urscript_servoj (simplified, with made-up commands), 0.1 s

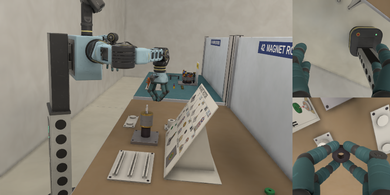R joints 71 93 -70 133 91 -89 -88, 341 -338 1014, 1 0 -100, -61 79 0, 5, tips 19 -11 130, 19 11 130, -19 10 130, -19 -10 130. L joints 93 99 -78 136 -80 101 -52, 310 350 1076, 0 0 -100, 0 -100 0, 112, tips 19 66 131, 19 -66 131, -19 -66 131, -19 66 131. Torso joints 742. Base. Camera -249 -1453 1314, 41 88 -23, 91 -41 5
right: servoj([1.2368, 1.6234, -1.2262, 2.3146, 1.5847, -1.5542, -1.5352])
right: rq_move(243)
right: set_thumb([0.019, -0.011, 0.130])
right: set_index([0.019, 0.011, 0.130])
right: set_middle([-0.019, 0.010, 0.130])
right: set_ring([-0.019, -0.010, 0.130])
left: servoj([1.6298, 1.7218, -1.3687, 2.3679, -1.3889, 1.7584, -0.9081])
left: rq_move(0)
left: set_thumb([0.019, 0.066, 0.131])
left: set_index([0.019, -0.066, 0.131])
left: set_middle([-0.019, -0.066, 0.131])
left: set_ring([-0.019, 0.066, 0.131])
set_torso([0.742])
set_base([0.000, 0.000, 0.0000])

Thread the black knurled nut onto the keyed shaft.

right: servoj([1.2733, 1.9176, -1.2155, 2.3782, 1.6978, -1.5492, -1.9183])
right: rq_move(255)
right: set_thumb([0.019, -0.004, 0.127])
right: set_index([0.019, -0.001, 0.125])
right: set_middle([-0.019, -0.001, 0.125])
right: set_ring([-0.019, 0.001, 0.125])
left: servoj([1.6290, 1.7213, -1.3693, 2.3682, -1.3912, 1.7574, -0.9079])
set_base([0.000, 0.000, 0.0001])
